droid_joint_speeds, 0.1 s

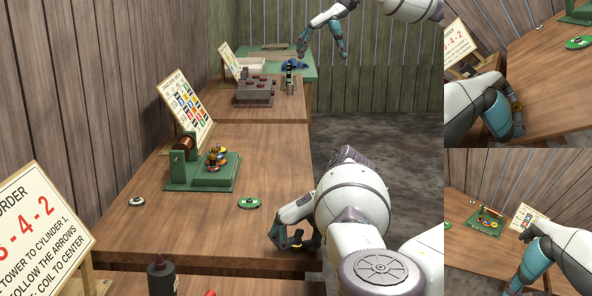R joints 39 114 27 106 106 -75 26, 618 -461 1232, 0 0 -100, 100 0 0, 119, tips 21 -14 152, 30 130 154, 6 130 155. L joints 119 55 -85 140 51 -102 103, 591 165 850, 1 -1 -100, -93 -37 0, 11, tips 25 -35 133, 26 -78 135, 9 -54 87. Torso joints 280. Camera 427 1154 1483, 31 -89 -34, -95 -32 -4

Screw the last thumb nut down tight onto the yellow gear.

[-0.01, 0.00, 0.00, 0.00, 0.00, 0.00, 0.00, 0.00, 0.000, 0.000, 0.000, 0.000, 0.000, 0.000, 0.000, 0.000, 0.000, 0.00, 0.00, 0.01, 0.00, 0.01, 0.00, -0.01, 1.00, 0.000, 0.000, 0.000, 0.000, 0.000, 0.000, 0.000, 0.000, -0.014, 0.000]
